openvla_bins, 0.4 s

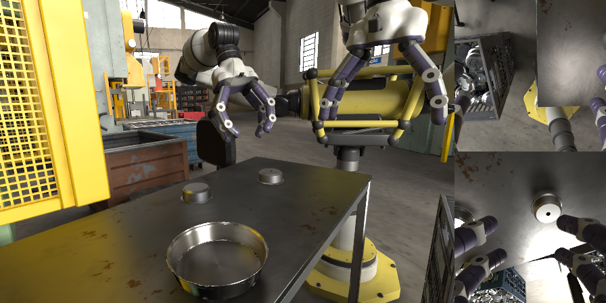R 64 -66 742, 23 96 -15, 92 -17 35, 90, tips 29 -62 234, 29 53 234, -29 53 234, -29 -53 234. L 366 -95 572, 3 98 22, -72 -13 68, 202, tips 29 117 235, 29 -117 235, -29 -117 235, -29 117 235. Camera 257, -3 -98 -22

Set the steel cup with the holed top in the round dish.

162 147 126 109 87 119 112 128 124 129 128 143 130 128 143 130 128 113 130 128 128 128 128 128 128 255 128 128 128 128 128 128 128 128 128 128 128 128
